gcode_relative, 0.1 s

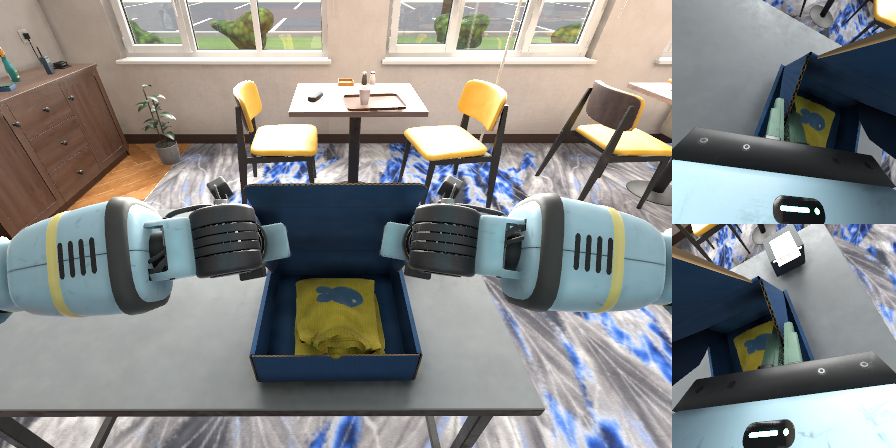R 578 -127 238, 71 -4 -70, -16 -98 -10, 3. L 577 127 237, 70 4 -71, 16 -98 10, 3. Base. Head 0 38. Camera 161 0 617, 79 0 -61, 0 -100 0

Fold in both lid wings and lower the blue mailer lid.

T1 G91 G1 X-5.6 Y-0.2 Z-7.5 A0.1 B-2.5 C-0.1 S5.9
T2 G91 G1 X-6.0 Y-0.2 Z-8.0 A0.0 B-2.7 C0.0 S6.1
